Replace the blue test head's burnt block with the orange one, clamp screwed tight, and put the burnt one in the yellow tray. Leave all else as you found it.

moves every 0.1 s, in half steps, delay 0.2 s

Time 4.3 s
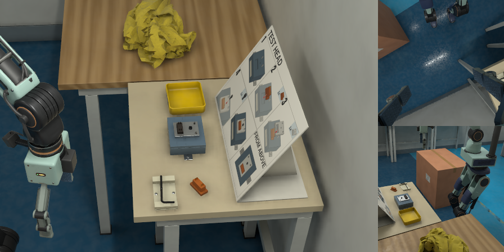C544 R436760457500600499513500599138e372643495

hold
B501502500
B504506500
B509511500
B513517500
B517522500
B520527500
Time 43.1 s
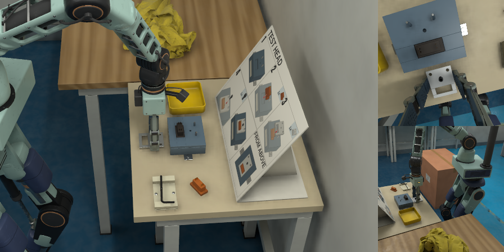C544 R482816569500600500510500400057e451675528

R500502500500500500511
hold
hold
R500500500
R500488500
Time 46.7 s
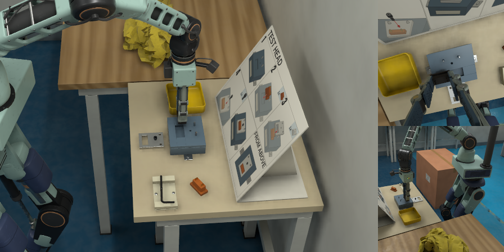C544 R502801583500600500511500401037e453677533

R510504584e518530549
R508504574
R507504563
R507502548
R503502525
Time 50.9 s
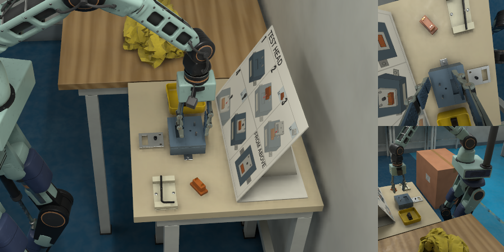C544 R510799557500600501400500496054e449671533

R510504398500582500500
R508510408498576501500
R507522429498564501500
R504534456498546501500
R503534477498530501500
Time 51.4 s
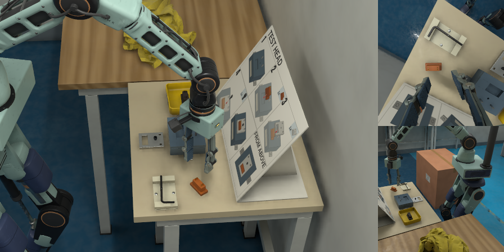C544 R513801530500600500426499567054e448672526

R501518493499512498500
R502502499499502498500
hold
hold
R499520498500500500500
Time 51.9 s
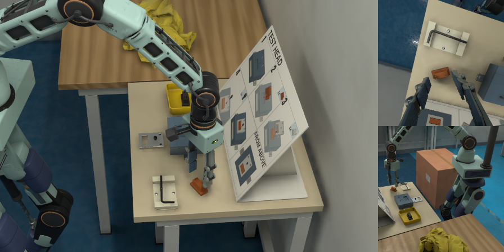C544 R514806525500600500440500580054e450675526

R499536498500502500500
R499538498
R500530500
R500516500
R500506500
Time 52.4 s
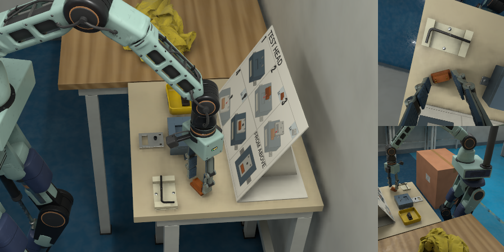C544 R514812525500600500440500580054e452679525

hold
hold
R500500500500500500460
R500500500500500500460
R500500500500500500460
R500500500500500500460
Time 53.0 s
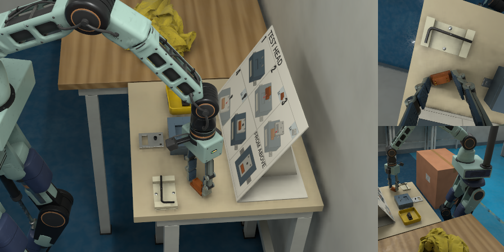C544 R514814525500600500440500580052e453680525

hold
hold
R500496500
R500478500500496500500
R501458502500488500500
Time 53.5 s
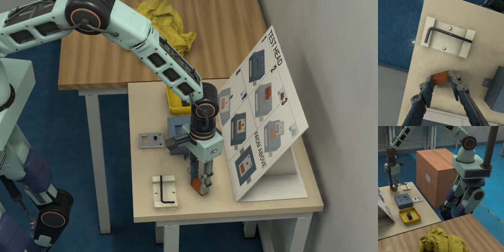C544 R514814525500600500440500580037e453680525

R500448500500470500500
R499454503500452500500
R497458512500438500500
R493462528500430500500
R488474541501426502500e485486487
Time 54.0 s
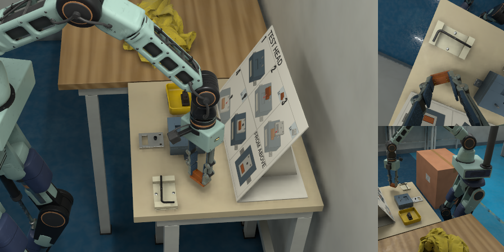C544 R514804525500600500424500565037e449674524

R487490548501428502500
R485500553500428500500
R486500555502428499500
R486500555500428500500
R485502553501426502500
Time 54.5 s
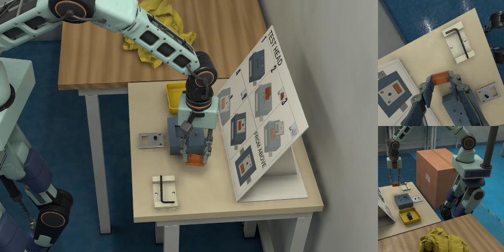C544 R511799536500600500400500504037e446671522

R485502553501428502500
R487500552502428499500
R485500553502426499500
R485498553500426500500
R485500553500428500500
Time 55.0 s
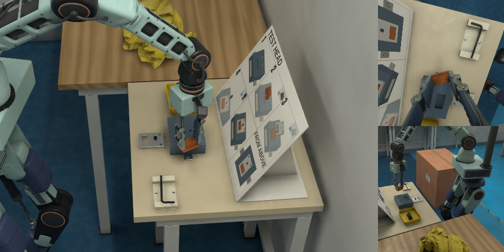C544 R507799551500600500420500439037e446671523

R486500555500428500500
R485502553501428502500
R486504551501432502500
R491514537502444499500
R492522526502456499500
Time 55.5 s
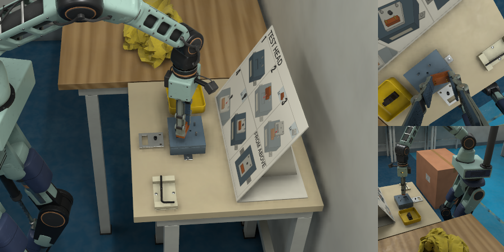C544 R502799565500600500477500403037e448673524

R497518512502474499500
R500508504
R500504500500500500500
hold
hold
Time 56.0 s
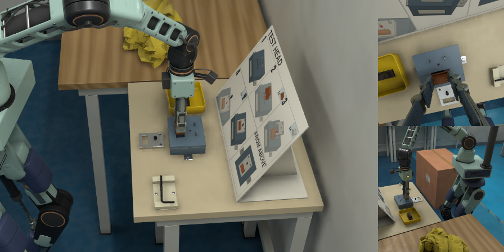C544 R501802571500600501511501401037e451677525

hold
R502508499
R502518499498502501500
R503520501
R501516502
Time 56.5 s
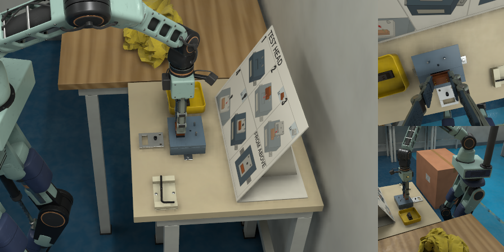C544 R501804571500600500510500401037e451677525

R500510500
hold
hold
R500502500500500500531
hold
hold
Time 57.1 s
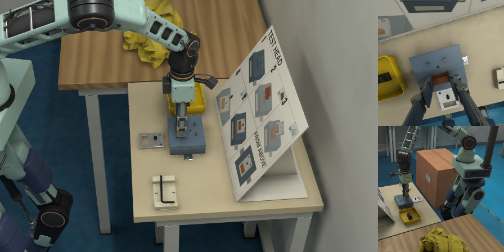C544 R501807571500600500510500400037e453679526

hold
hold
hold
R499496498
R488486497
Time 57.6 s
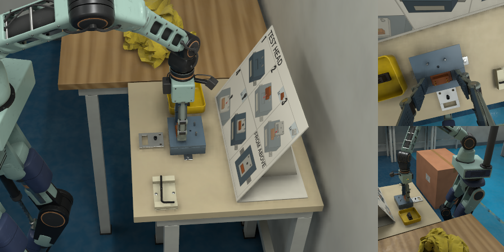C544 R501807571500600500510500400068e453679526

R472478497
R450482497
R434494495
R433506493
R442516494
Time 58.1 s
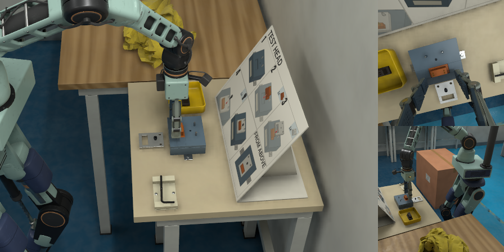C544 R495803571500600500510500400068e449674525

R463528495
R481532498e511514499
R493522499
hold
R500500500
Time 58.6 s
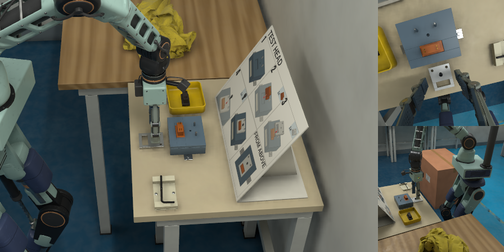C544 R482809569500600500510500400068e447671526

hold
R500504500
R498518501
R499532503
R499532503
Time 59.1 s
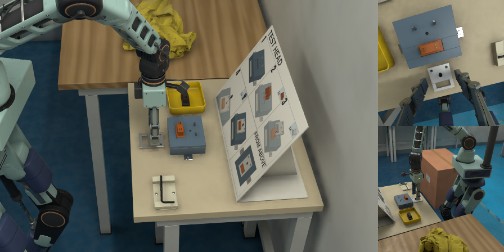C544 R482810569500600500510500400068e448672525

R500524500
R500514500
hold
hold
R500500500500500500460
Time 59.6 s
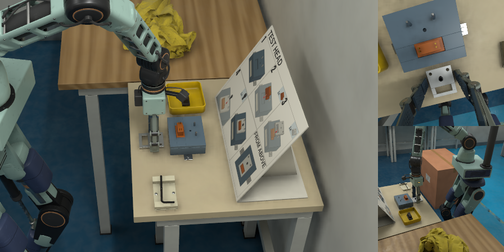C544 R482817569500600500510500400068e451676527

R500500500500500500460
R499500498500500500460
R499500498500500500460
R499500498500500500490
R500500500500500500490
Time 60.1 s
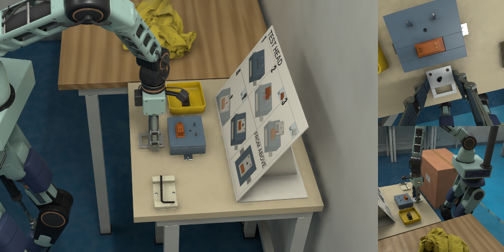C544 R482816570500600500510500400057e451676527

R500496500500500500490
R500474500
R500448500
R505420502
R516410501500498500500
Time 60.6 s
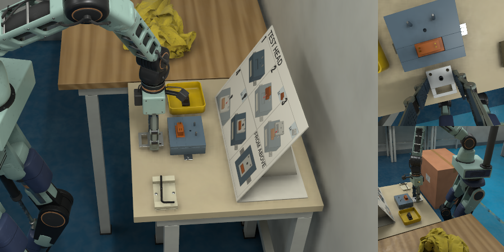C544 R482814569500600500510500400057e450674527

R548436504
R583466508
R593492510
R586502509
R564512506
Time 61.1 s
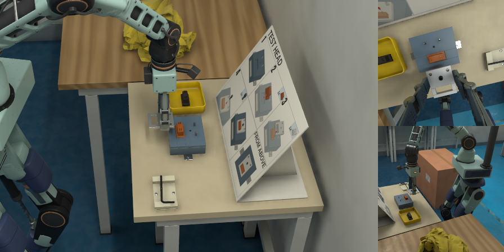C544 R492797570500600500511500401057e445669523

R543520502
R522518501
R507510501
hold
hold
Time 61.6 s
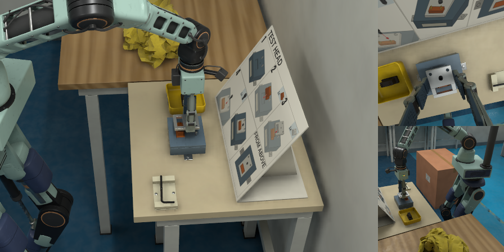C544 R507800572500600500511500401057e453679525

hold
hold
R500510500
R500520500
R500524500499502503500
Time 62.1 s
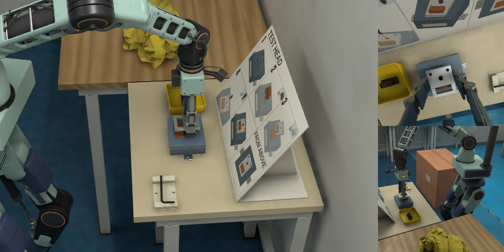C544 R507801572500600500511500401057e453679525

R499524498
R499522498500500500500
R500518500
R500510500
hold
